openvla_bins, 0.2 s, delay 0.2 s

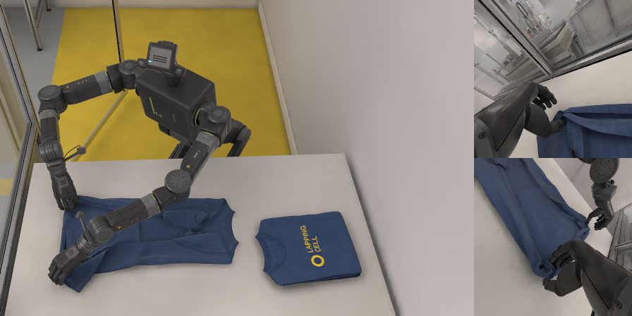R -629 161 1948, -13 57 81, 46 76 -46, 35, tips 15 21 125, 21 72 125, 4 72 125, -12 73 122, -27 74 109. L -597 395 1750, -30 75 59, 73 -22 65, 36, tips 15 -22 124, 21 -72 125, 4 -72 125, -12 -72 121, -27 -74 109. Base. Camera 2465, 8 -65 -76

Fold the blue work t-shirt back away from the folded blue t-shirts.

129 122 121 128 128 128 94 128 128 128 128 128 128 128 128 128 128 128 128 128 128 128 128 120 122 129 127 125 95 128 128 128 128 128 128 128 128 128 128 128 128 128 128 128 128 128 128
